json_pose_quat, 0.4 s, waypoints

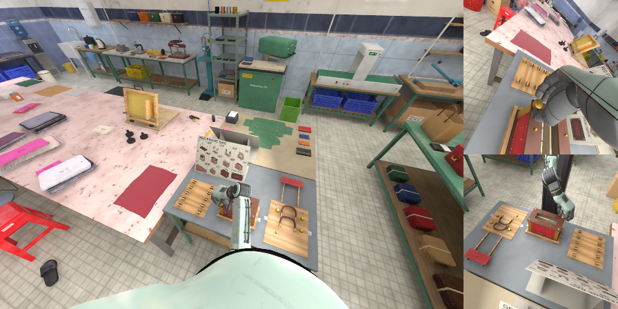R 475 260 158, 1 0 -100, 20 98 0, 30, tips 20 31 149, 31 81 150, 8 81 150, -13 49 80. Base. Head 23 46. Camera 104 32 1011, 64 27 -72, 39 -92 0
{"arm": {"position": [0.475, 0.260, 0.158], "rotation": [0.005, 0.102, 0.995, 0.001], "gripper": 0.030, "thumb": [0.020, 0.031, 0.149], "index": [0.031, 0.081, 0.150], "middle": [0.008, 0.081, 0.150], "ring": [-0.013, 0.049, 0.080]}, "base": [0.000, 0.000, 0.000], "head": [0.401, 0.798]}

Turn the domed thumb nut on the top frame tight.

{"arm": {"position": [0.476, 0.260, 0.158], "rotation": [-0.001, -0.241, 0.970, 0.001], "index": [0.031, 0.080, 0.150], "ring": [-0.013, 0.048, 0.079]}}
